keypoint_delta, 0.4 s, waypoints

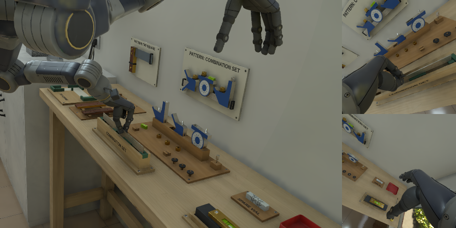R 151 92 680, 0 100 0, 83 0 56, 96, tips 15 -12 123, 21 106 124, 4 106 125, -13 107 122, -28 104 102. L -105 465 1063, 7 100 5, -75 8 -65, 0, tips 14 -39 124, 23 -49 125, 5 -51 125, -10 -43 56, -22 -42 50. Base. Camera 534, 4 34 94, 99 -12 0

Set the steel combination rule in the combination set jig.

R500500500500500500500500500 L500507500t503475489i498509496m500510494r500500500l500500500 B500500500
